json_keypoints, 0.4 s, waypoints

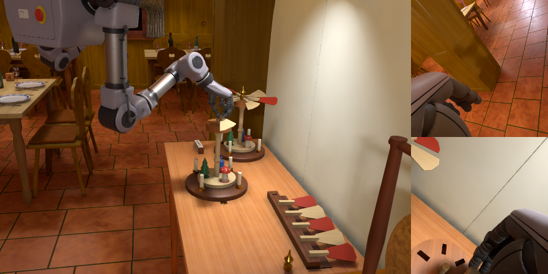R 407 -333 1134, 6 -3 -100, 76 -64 7, 7, tips 15 36 124, 21 58 125, 5 57 125, -12 43 55, -28 40 51. L 593 425 1247, 0 0 -100, -100 0 0, 96, tips 15 12 123, 26 -105 124, 5 -106 125, -16 -106 122, -40 -102 103. Base. Camera -685 -1027 1526, 77 54 -35, 58 -81 3
{"right": {"points": [400.7, -328.6, 1253.8, 397.3, -324.2, 1133.2, 417.6, -341.3, 1135.0], "thumb": [15.3, 36.1, 124.0], "index": [21.4, 58.4, 125.1], "middle": [5.0, 57.0, 125.3], "ring": [-11.8, 42.6, 55.3], "little": [-27.8, 40.4, 51.1]}, "left": {"points": [592.6, 424.8, 1367.4, 534.6, 424.8, 1247.4, 650.6, 424.8, 1247.4], "thumb": [15.0, 12.0, 123.1], "index": [25.9, -105.4, 124.4], "middle": [5.0, -106.2, 125.3], "ring": [-16.1, -106.3, 121.7], "little": [-39.7, -102.0, 103.2]}, "base": [0.0, 0.0, 0.000]}

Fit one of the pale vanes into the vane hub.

{"right": {"points": [400.1, -327.9, 1245.5, 399.3, -325.7, 1125.1, 414.5, -338.5, 1126.4], "thumb": [19.8, 68.4, 108.9], "index": [20.5, 41.6, 118.2], "middle": [5.0, 39.5, 116.0], "ring": [-11.6, 42.6, 55.2], "little": [-27.4, 39.7, 50.7]}}
